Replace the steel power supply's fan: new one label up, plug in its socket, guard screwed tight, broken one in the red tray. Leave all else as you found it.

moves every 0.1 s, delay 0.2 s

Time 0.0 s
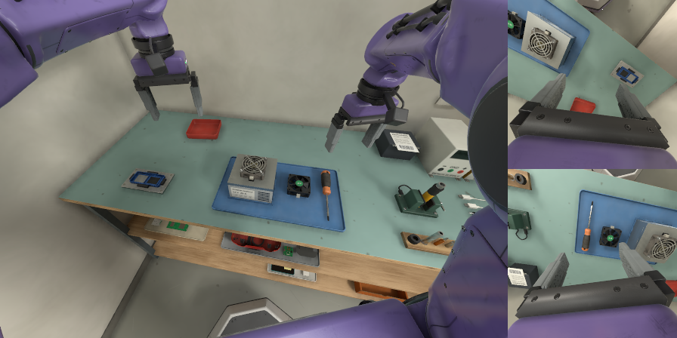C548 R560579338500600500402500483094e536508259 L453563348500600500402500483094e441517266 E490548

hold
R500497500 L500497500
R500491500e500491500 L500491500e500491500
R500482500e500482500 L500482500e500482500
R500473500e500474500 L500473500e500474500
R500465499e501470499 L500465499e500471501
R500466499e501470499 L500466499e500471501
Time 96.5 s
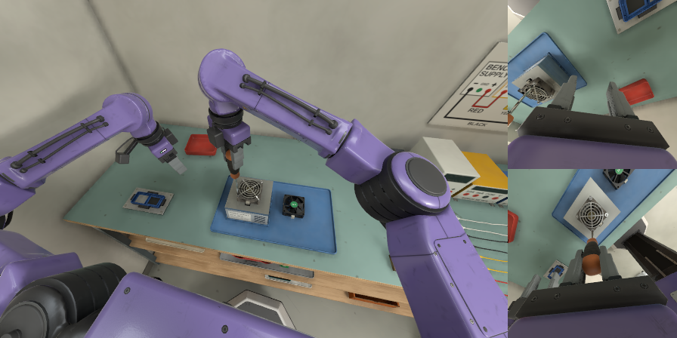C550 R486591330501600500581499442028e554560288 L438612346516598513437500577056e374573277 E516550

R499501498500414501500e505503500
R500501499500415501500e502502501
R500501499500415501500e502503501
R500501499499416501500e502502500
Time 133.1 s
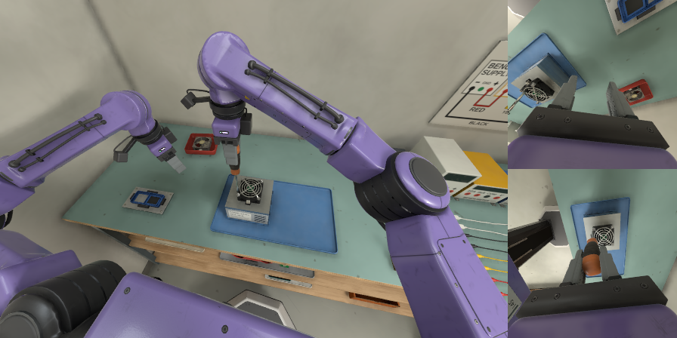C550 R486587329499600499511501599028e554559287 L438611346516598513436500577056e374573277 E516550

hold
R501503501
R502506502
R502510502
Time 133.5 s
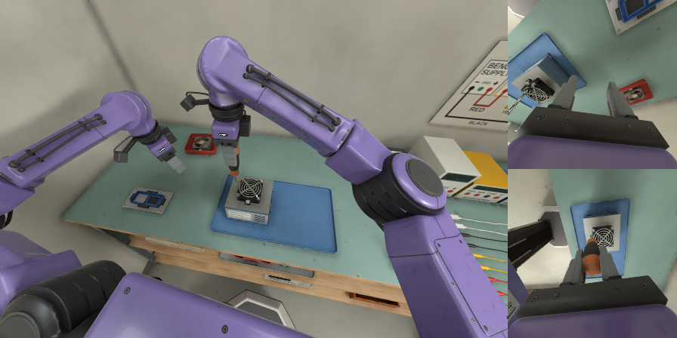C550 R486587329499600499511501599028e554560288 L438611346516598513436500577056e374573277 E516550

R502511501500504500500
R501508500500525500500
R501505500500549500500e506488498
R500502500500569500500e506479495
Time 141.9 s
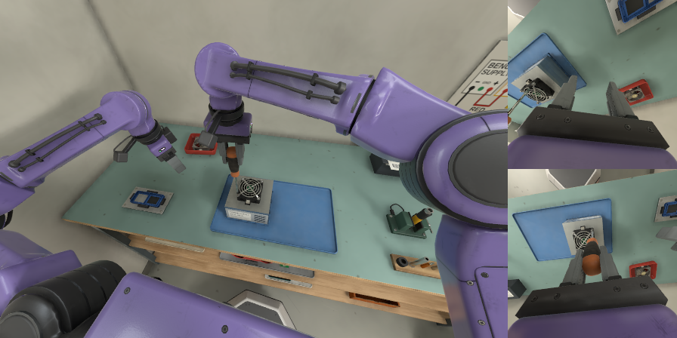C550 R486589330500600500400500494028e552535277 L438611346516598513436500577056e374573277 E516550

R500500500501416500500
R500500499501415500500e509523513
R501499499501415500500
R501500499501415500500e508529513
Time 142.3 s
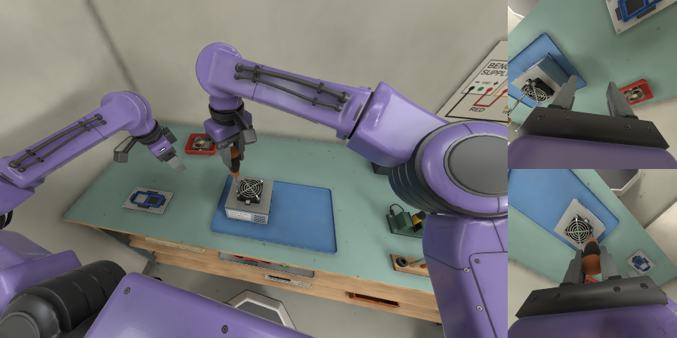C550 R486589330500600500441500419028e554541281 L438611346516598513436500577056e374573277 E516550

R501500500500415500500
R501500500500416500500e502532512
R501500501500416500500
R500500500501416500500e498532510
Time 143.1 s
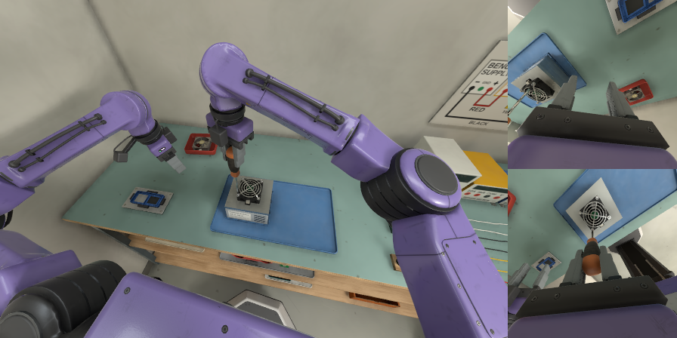C550 R486589329499600500592501460028e556558287 L438611346516598513436500577056e374573277 E516550

R501500500501415500500e500499500
R500499500501416500500e499500500
R500499500501416501500e500499500
R500499500500416500500e499500499
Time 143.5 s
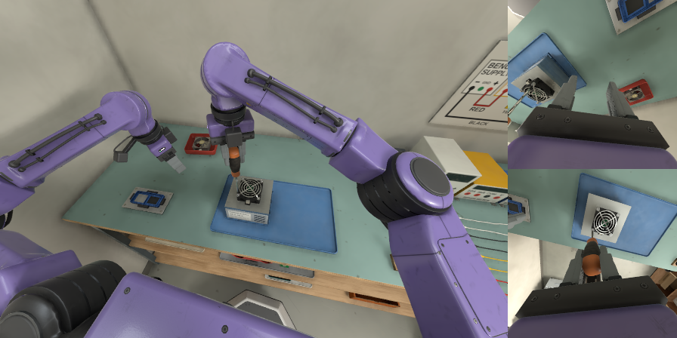C550 R487589330499600500589501546028e556559287 L438611346516598513436500577056e374573277 E516550

R500500500500419500500
R500500500500440500500
R499500500500464500500
hold
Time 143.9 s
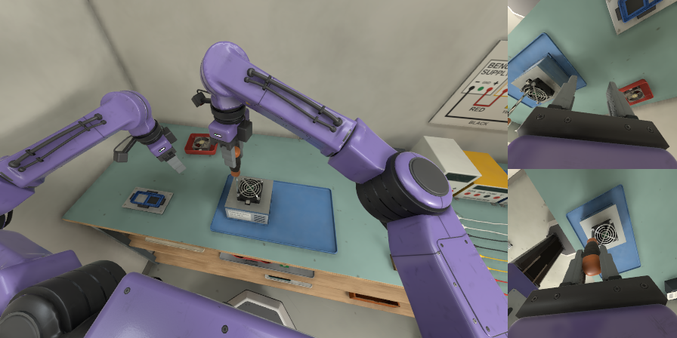C550 R487589330499600499525501597028e555560288 L438611346516598513436500577056e374573277 E516550

hold
hold
hold
R501503500
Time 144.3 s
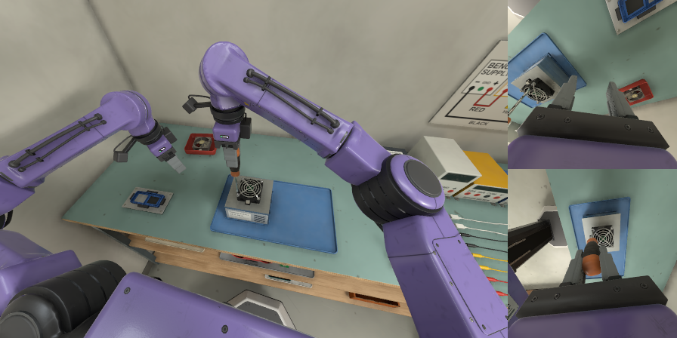C550 R486589330499600499511501599028e554561288 L438611346516598513436500577056e374573277 E516550

R501506500500504500500
R501507500500524500500
R501505499500548500500
R500502499500569500500e507477495
R500502499500580500500
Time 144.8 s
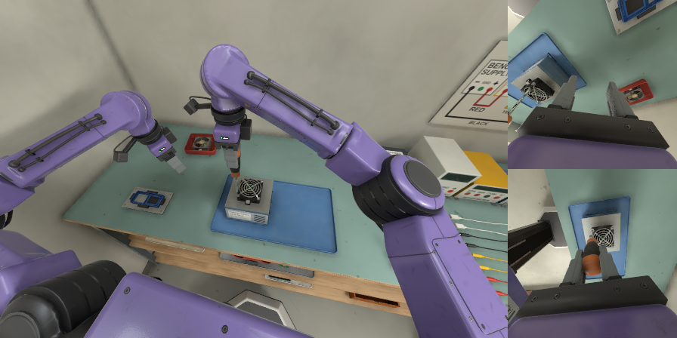C550 R487590330499600499522501598028e555559288 L438611346516598513436500577056e374573277 E516550

R500502500499584500500
R500502500499585500500e502471490
R500502500499585500500
R500502500499585500500
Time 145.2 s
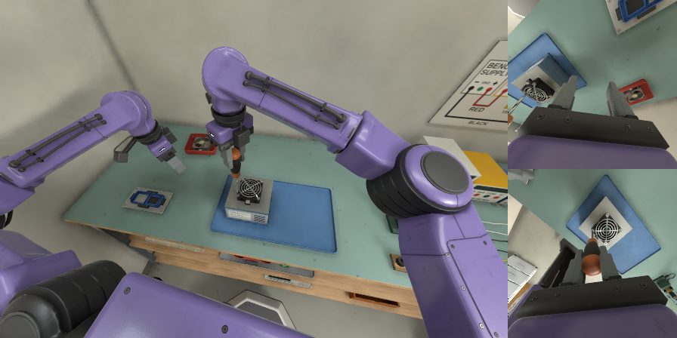C550 R487591330499600500586501552028e557550285 L438611346516598513436500577056e374573277 E516550

R500502500499585500500e495472487
R499502500499586500500
R499502499499586500500e490475486
R499502499499585500500
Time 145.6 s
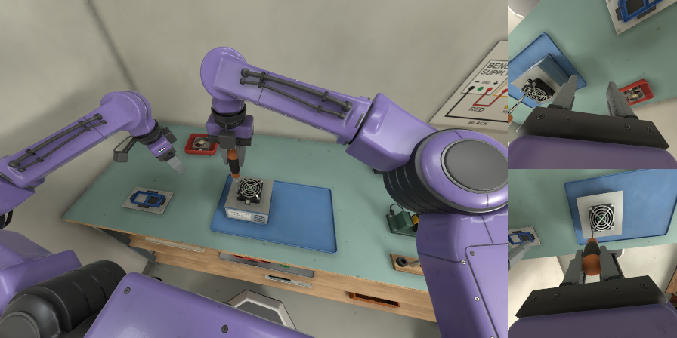C550 R487590330499600500594501466028e556542282 L438611346516598513436500577056e374573277 E516550

R499502499499585500500
R499502500499585499500e484478483
R499502500499585499500e484483486
R499502500499585499500e489491492
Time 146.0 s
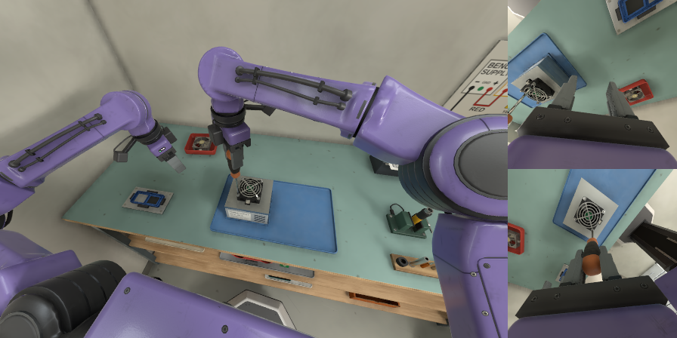C550 R486590330499600501532501405028e552534276 L438611346516598513436500577056e374573277 E516550

R500502500499585499500e493496496
R500502500499585500500e498501500
R501502500499585500500e499502501
R500502500499585500500e499502501
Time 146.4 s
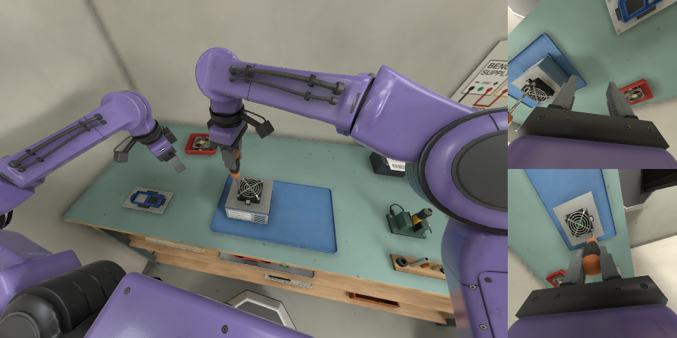C550 R486591330500600501446501416028e549531274 L438611346516598513436500577056e374573277 E516550

R500502500499585500500e500503502
R500501500499581500500e499501501
R500498499499561500500
R500495499499532500500
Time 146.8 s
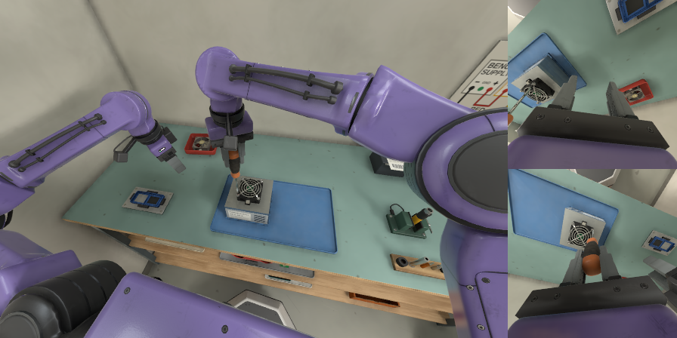C550 R486591330500600500401500489028e549532274 L438611346516598513436500577056e374573277 E516550

R500494499500491500500e504504504
R499495498500456500500e509512510
R500497499500432500500e513518514
R501499500500421500500
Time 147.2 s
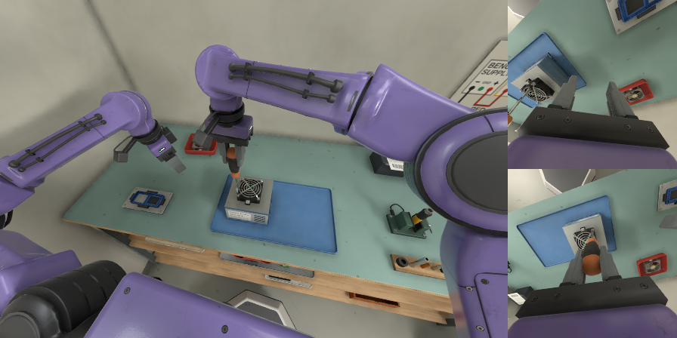C550 R486590330500600499402500520028e550533275 L438611346516598513436500577056e374573277 E516550

R501500501500417500500
R501500500500416500500
R500500499501416500500
R501500499501416500500e510525514
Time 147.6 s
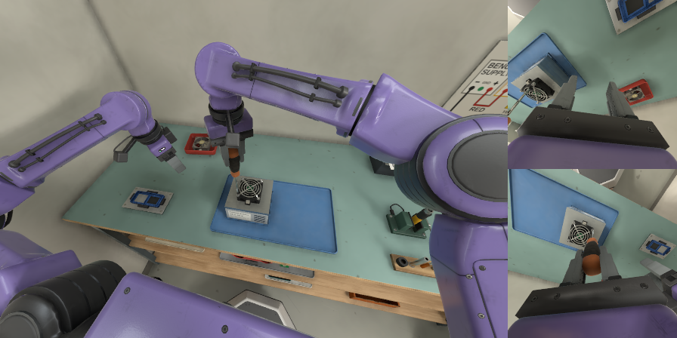C550 R486589330501600500418500443028e553538279 L438611346516598513436500577056e374573277 E516550

R501500500500415500500
R501500500500415500500e507531514
R501500500500415500500
R500500500500415501500e503531511
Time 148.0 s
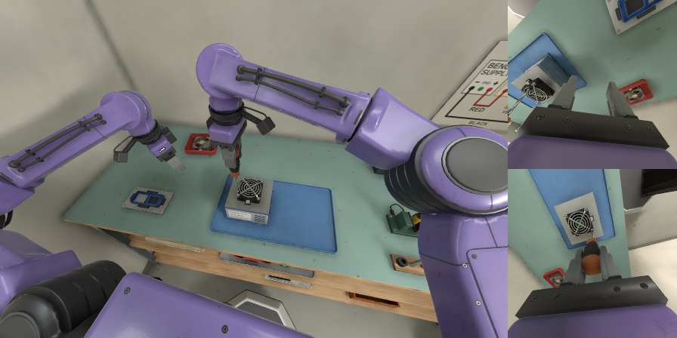C550 R486589329500600500493500400028e556546283 L438611346516598513436500577056e374573277 E516550

R500500500501415501500
R500500500501416501500e499531509
R501500501501416500500
R501500500501416500500e496516505
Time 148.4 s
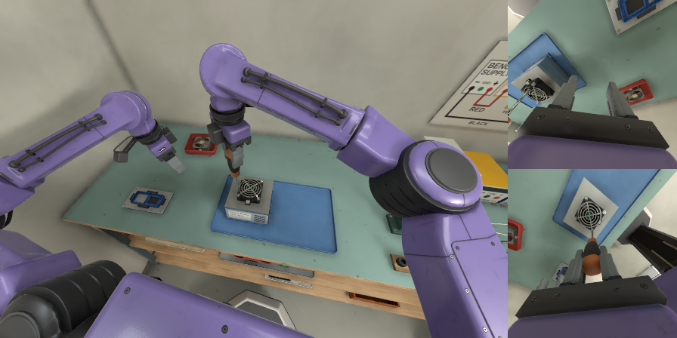C550 R486589329499600500574501432028e556555287 L438611346516598513436500577056e374573277 E516550

R501500501500415500500e498506501
R500499500501415500500e499500500
R500499500500415500500e499499499
R500499500501415500500e499499500
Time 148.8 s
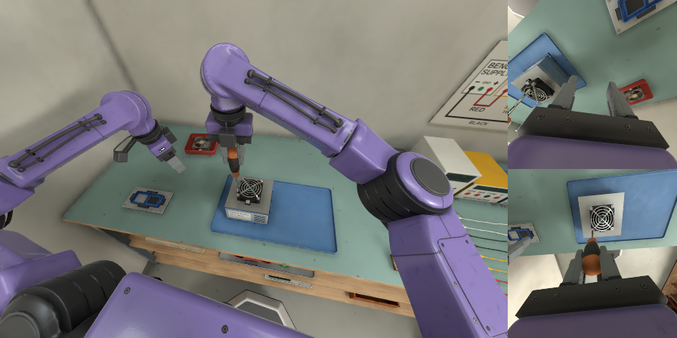C550 R487589330499600500599501515028e556559288 L438611346516598513436500577056e374573277 E516550

R500500500500416500500
R500501500500420501500
R500504500500440501500
R500507500500468500500
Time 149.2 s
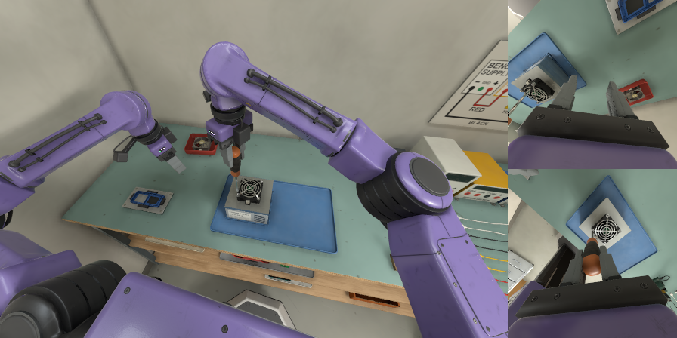C550 R487589330499600500551501586028e555560288 L438611346516598513436500577056e374573277 E516550

R500507500500509500500
R500504499500544500500
R500502499500568500500e507477496
R500502499499580500500
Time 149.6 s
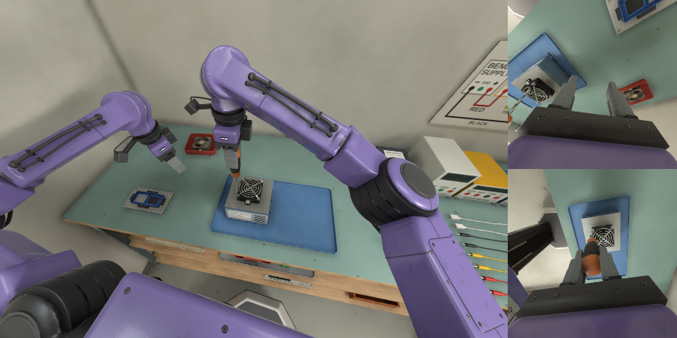C550 R486591330499600499522501598028e555561288 L438611346516598513436500577056e374573277 E516550

R500502500499584500500
R500502500499585500500e503471491
R500502500499586500500
R500502500499586500500
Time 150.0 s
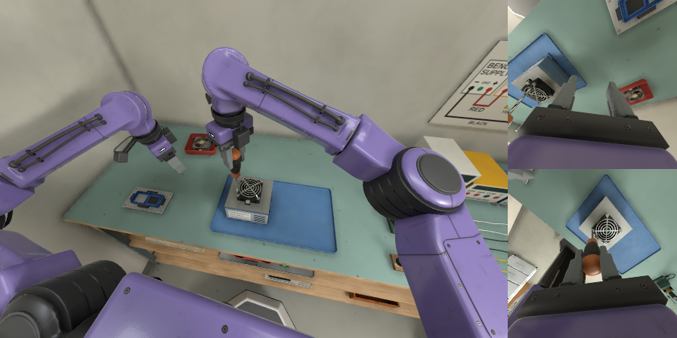C550 R486591330499600500586501552028e557552286 L438611346516598513436500577056e374573277 E516550

R500502500499586500500e496472488
R500502500499586500500
R499502500499586500500
R499502500499586500500e489474485
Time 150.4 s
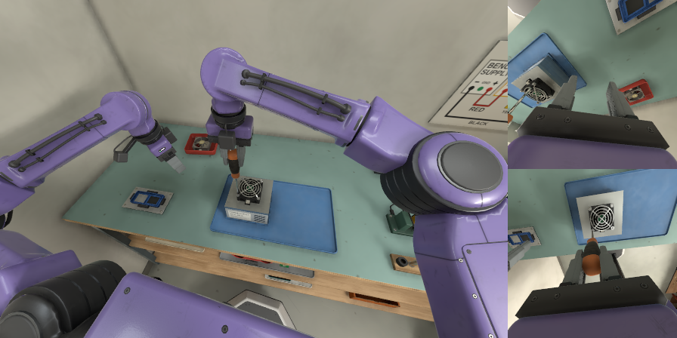C550 R486591330499600501594501466028e556543283 L438611346516598513436500577056e374573277 E516550

R499502500499586500500
R499502500499586500500
R499502500499585499500e483480484
R500502500499585499500e486486488
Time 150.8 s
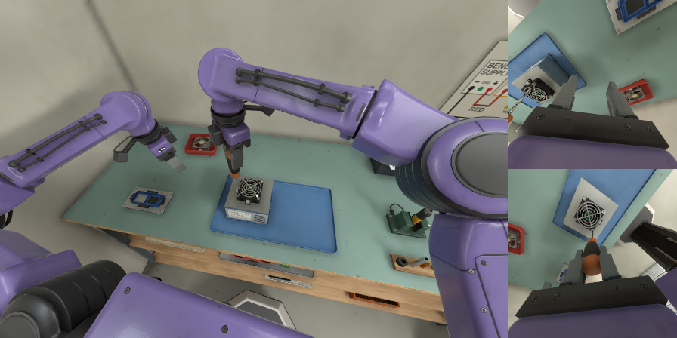C550 R486591330499600501532501405028e553535278 L438611346516598513436500577056e374573277 E516550

R500502500499585499500e491493493
R500502500499586500500e495498498
R501502500499586500500e498501500
R500502500499586500500e499502501
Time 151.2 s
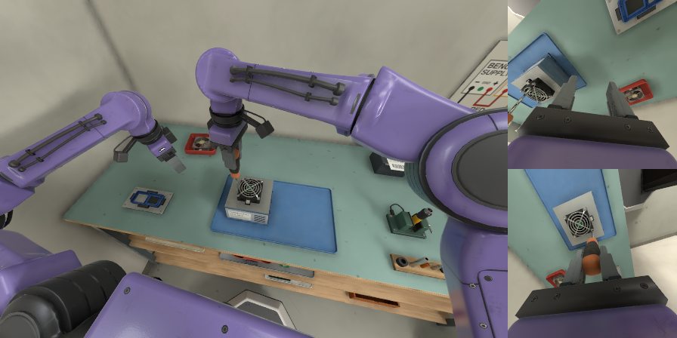C550 R486591330500600501446501416028e550532274 L438611346516598513436500577056e374573277 E516550

R500502500499586500500e500503502
R500502500499581500500e500502502
R500502500499561500500
hold
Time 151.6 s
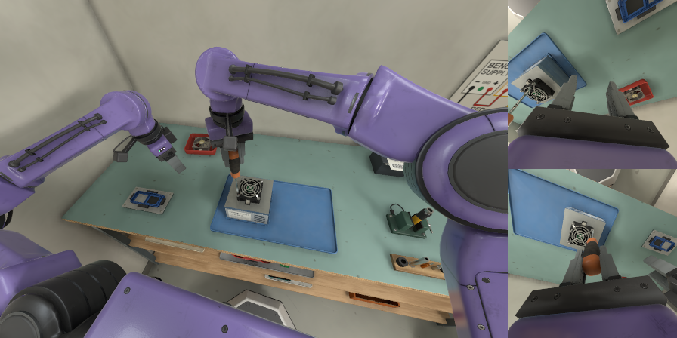C550 R486591330500600500401500490028e549532275 L438611346516598513436500577056e374573277 E516550

hold
hold
hold
hold
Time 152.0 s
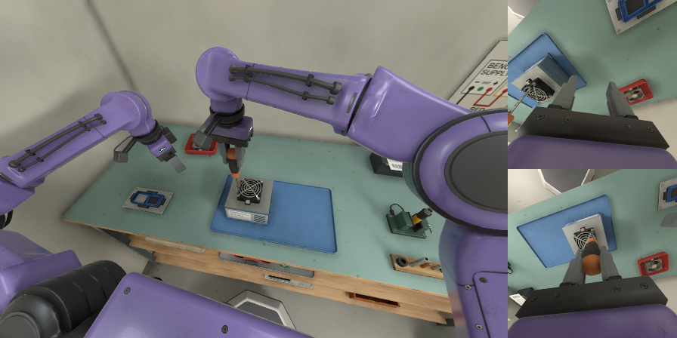C550 R486591330500600500405500531028e549532274 L438611346516598513436500577056e374573277 E516550

R500498499
R500495499500496500500
R500494499500476500500e506505505
R499495499500451500500e510512510
R500497499500431500500e513518514
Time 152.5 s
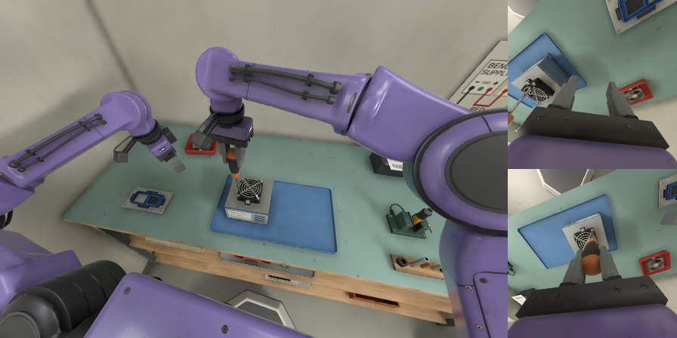C550 R486590330500600500405500530028e549532274 L438611346516598513436500577056e374573277 E516550

R500499500501420501500
R501499500501417501500e514523516
R500500500501416500500
R501500499501416500500e510527516
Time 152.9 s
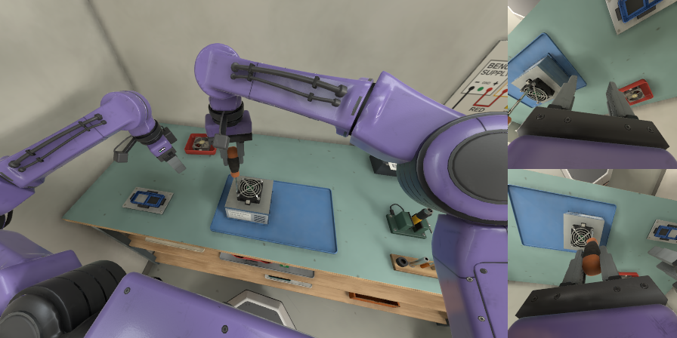C550 R486589330500600500407500463028e553537279 L438611346516598513436500577056e374573277 E516550

R501500499501415500500
R501500499500415500500e507530514
R501500500500415500500
R501500500500416500500e501532512
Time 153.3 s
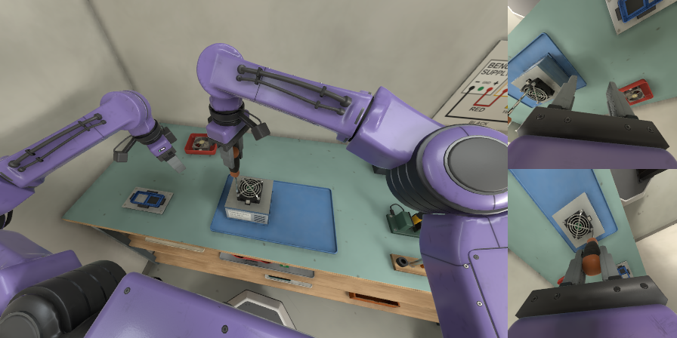C550 R486589329499600501471500404028e556545283 L438611346516598513436500577056e374573277 E516550

R500500500501416500500
R500500500501415500500e498532509
R500500500501415501500
R501500500500415500500e497517504
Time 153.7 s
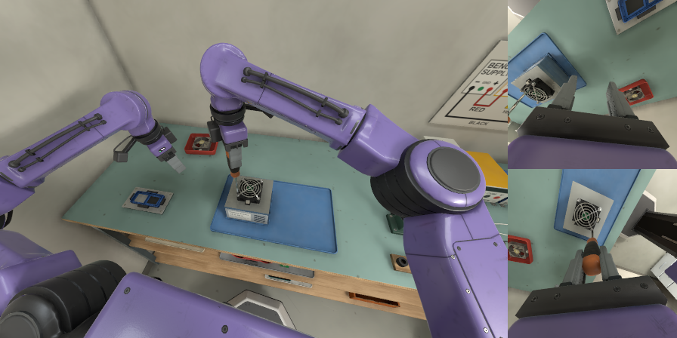C550 R486589329499600500556501417028e556554286 L438611346516598513436500577056e374573277 E516550

R501500501500416500500e498508501
R501500501501416500500e499500500
R500500500500415501500e498499500
R500499500501415501500e500499500
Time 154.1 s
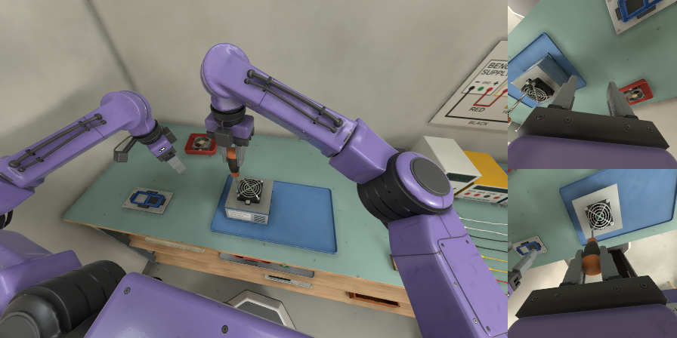C550 R487589329499600499598501481028e555559287 L438611346516598513436500577056e374573277 E516550

R500499500500415500500e498498499
R500499500501415500500e500499499
R500500500500419500500
R500504500500440500500
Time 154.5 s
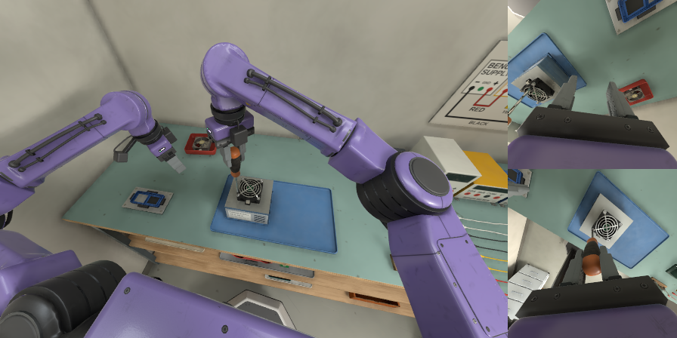C550 R487589330499600499569501573028e555559287 L438611346516598513436500577056e374573277 E516550

R500507500500468500500
R500507500500510500500
R501504500500544500500
R500503499500568500500e507478495
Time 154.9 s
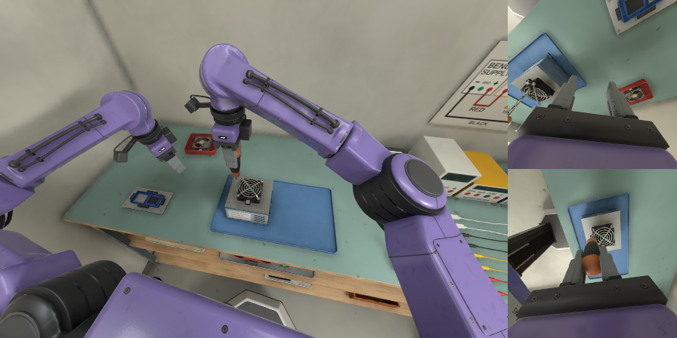C550 R486590330500600499515501599028e555560288 L438611346516598513436500577056e374573277 E516550

R500502499500579500500
R500502500499584500500
R500502500499585500500e502472490
R500502500499586500500
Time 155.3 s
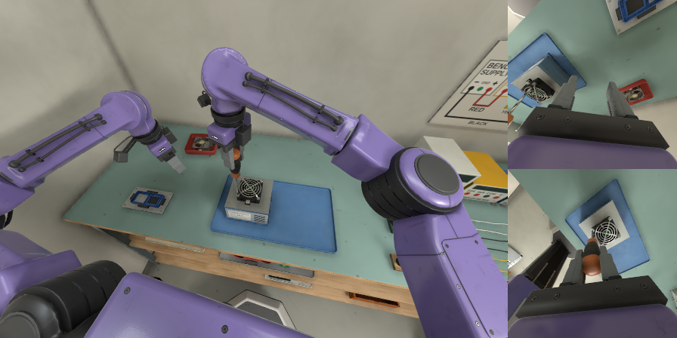C550 R486591330499600500572501569028e556553286 L438611346516598513436500577056e374573278 E516550

R500502499499586500500
R500502500499586500500e496473488
R500502500499586500500e495477489
R499502500499586500500
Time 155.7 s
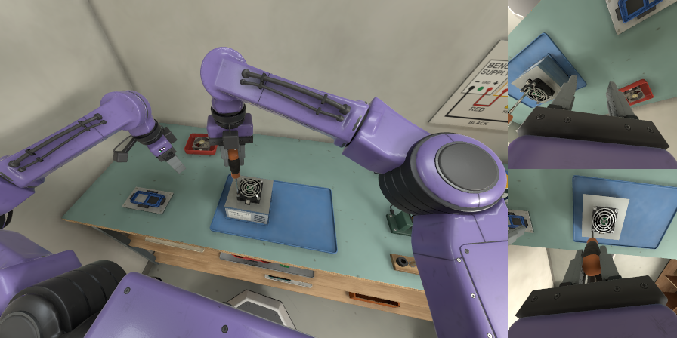C550 R486591330499600500599501487028e556543283 L438611346516598513436500577056e374573277 E516550

R499502500499585500500e491478487
R499502500499585500500
R499502500499585500500
R499502500499585500500e484479483
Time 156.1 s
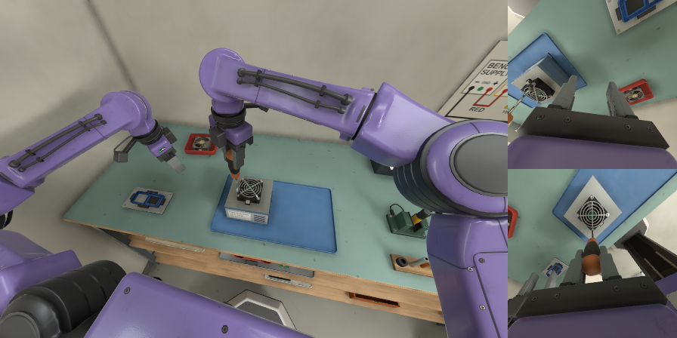C550 R486591330499600501552501414028e554537279 L438611346516598513436500577056e374573277 E516550

R499502500499586500500e486485487
R499502500499586500500e491492492
R500502500499586500500e495498498
R500502500499585500500e498502501
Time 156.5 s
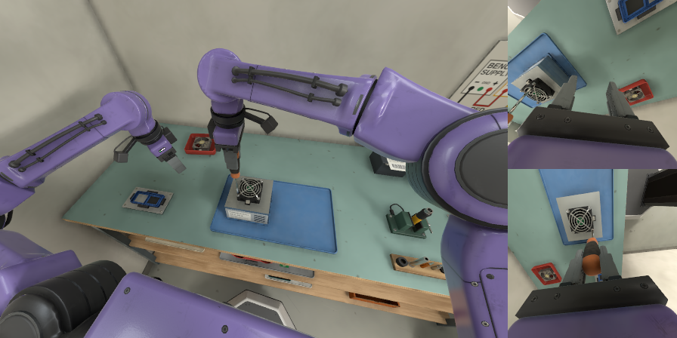C550 R486591330499600501466501406028e550531274 L438611346516598513436500577056e374573277 E516550

R500502500499585500500e500503503
R500502500499585500500e500504503
R500501500499581500500e501504503
R500498500499560500500
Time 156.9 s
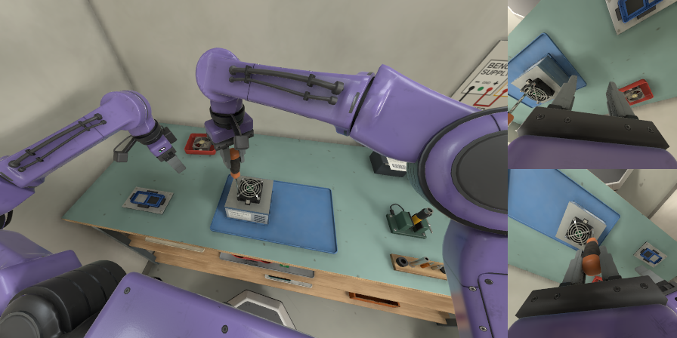C550 R486591330500600501405500468028e549531274 L438611346516598513436500577056e374573277 E516550

R500495500500532500500
R500494499500491500500e506506506
R500495499500456501500e511512511
R500497499500432500500e514519515
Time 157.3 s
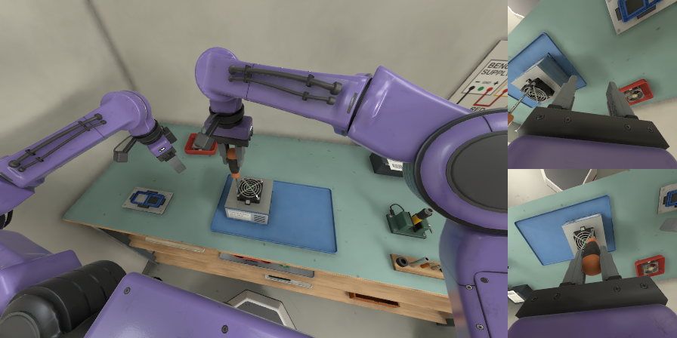C550 R486590330501600500404501527028e549532274 L438611346516598513436500577056e374573277 E516550

R501499500500421500500
R500500500500417500500
R500500500500416500500
R500500499501415501500e510523514
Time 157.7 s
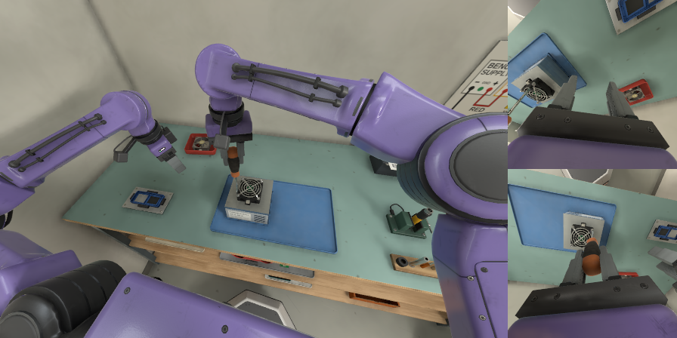C550 R486590330500600500407500463028e553538279 L438611346516598513436500577056e374573277 E516550

R501500499501415501500
R501500499501415500500e508529514
R501500500501416500500
R501500500500416500500e502531512
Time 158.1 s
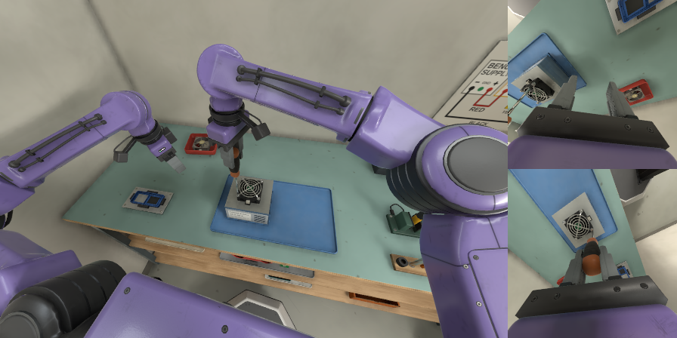C550 R486590329499600501471500404028e556545283 L438611346516598513436500577056e374573277 E516550

R501500500500416500500
R501500500500415500500e498532509
R501500500501415500500
R500500500501415501500e497520505
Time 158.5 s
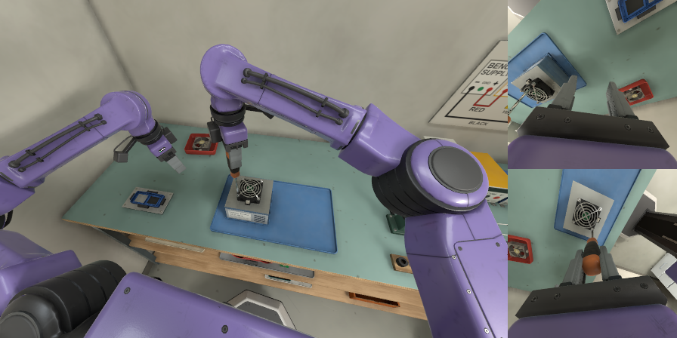C550 R486590329499600500556500417028e557554286 L438611346516598513436500577056e374573277 E516550

R500500501501416501500e497512503
R500500500501416500500e498503501
R500499500501415500500e498499500
R500499500501415500500e499498499
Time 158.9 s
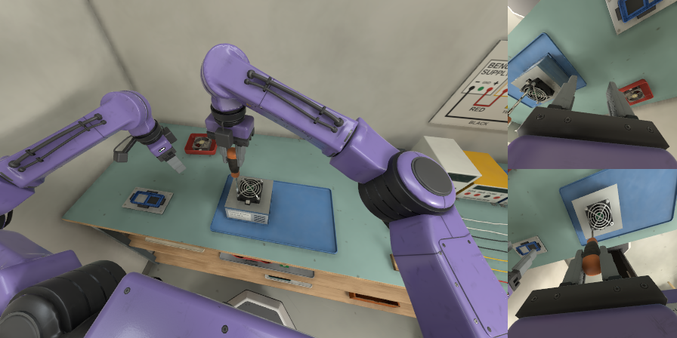C550 R486590330499600499600501492028e556559288 L438611346516598513436500577056e374573277 E516550

R500499500500415500500e498498499
R500500500500415500500
R500500500500419500500
R500500500500440500500
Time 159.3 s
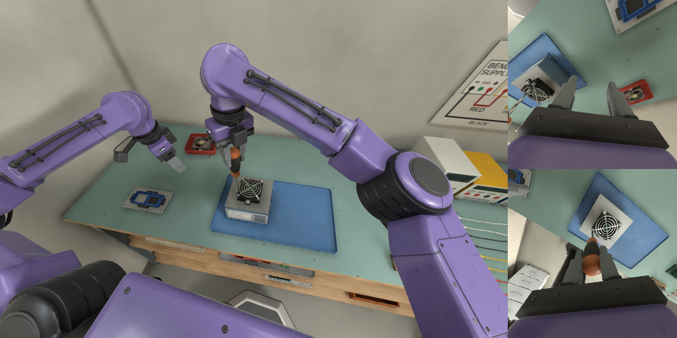C550 R486589330500600499569501573028e555559288 L438611346516598513436500577056e374573277 E516550

hold
R501500500500485500500
R501500500
hold
